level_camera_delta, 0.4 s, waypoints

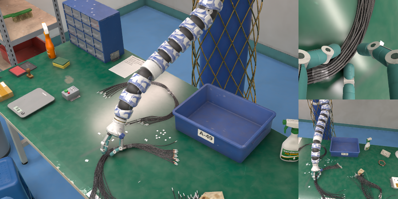R -281 1344 1322, -42 78 -47, -90 -31 30, 30, tips 0 -21 146, 20 12 146, -20 13 146. Camera 1364, -4 62 78, 100 6 0

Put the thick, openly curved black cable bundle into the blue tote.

R500504503501500500478t500506500i494497500m505496500
